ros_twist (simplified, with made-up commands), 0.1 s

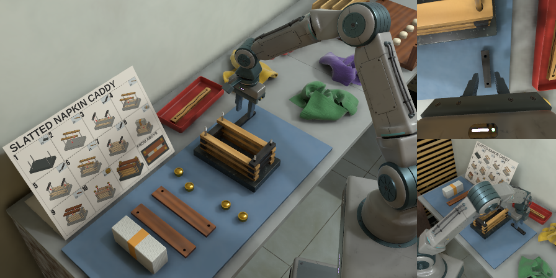R 505 -324 62, 1 0 -100, 89 -45 1, 36. Base. Camera 350 760 1091, 17 -66 -73, -97 -24 0

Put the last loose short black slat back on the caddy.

twist: {linear: {x: 0.003, y: -0.001, z: -0.021}, angular: {x: 0.01, y: 0.02, z: 0.00}}
gripper: {position: 0.036}
cmd_vel: {linear: {x: 0.000, y: 0.000}, angular: {z: 0.00}}
